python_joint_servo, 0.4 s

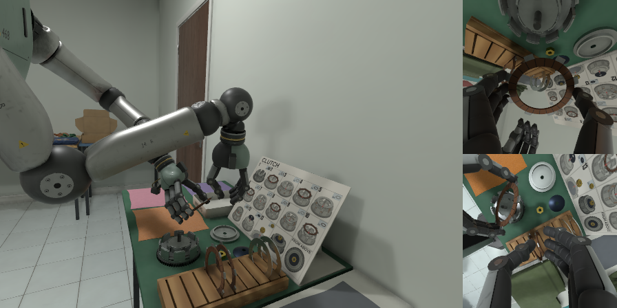R joints 20 -8 -3 98 12 -113 17, 569 -140 237, 7 19 -98, 92 -39 -1, 13, tips 0 -16 145, 23 15 147, 0 15 147, -23 14 147. L joints 53 35 -94 104 -17 -34 -17, 520 -34 162, 46 -53 -72, 76 65 0, 105, tips 0 65 145, 23 -60 146, 0 -58 147, -23 -60 147. Torso joints 925. Base. Camera 296 -658 458, 46 86 -19, 89 -46 7
right.servo_j([0.348, -0.136, -0.051, 1.705, 0.201, -1.974, 0.305])
right.gripper.move(0.013)
right.move_thumb(0.000, -0.016, 0.145)
right.move_index(0.023, 0.015, 0.147)
right.move_middle(0.000, 0.015, 0.147)
right.move_ring(-0.023, 0.014, 0.147)
left.servo_j([0.933, 0.606, -1.634, 1.812, -0.300, -0.593, -0.300])
left.gripper.move(0.105)
left.move_thumb(0.000, 0.065, 0.145)
left.move_index(0.023, -0.060, 0.146)
left.move_middle(0.000, -0.058, 0.147)
left.move_ring(-0.023, -0.060, 0.147)
torso.move(0.925)
base.move(0.000, 0.000, 0.000)

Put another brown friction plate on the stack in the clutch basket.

right.servo_j([0.383, -0.141, 0.025, 1.620, 0.147, -1.949, 0.161])
right.move_thumb(0.000, -0.015, 0.145)
right.move_index(0.023, 0.014, 0.147)
right.move_ring(-0.023, 0.015, 0.147)
left.servo_j([1.025, 0.505, -1.582, 1.754, -0.752, -0.594, -0.036])
left.gripper.move(0.090)
left.move_thumb(0.000, 0.060, 0.146)
left.move_index(0.023, -0.056, 0.147)
left.move_middle(0.000, -0.057, 0.147)
left.move_ring(-0.023, -0.056, 0.147)
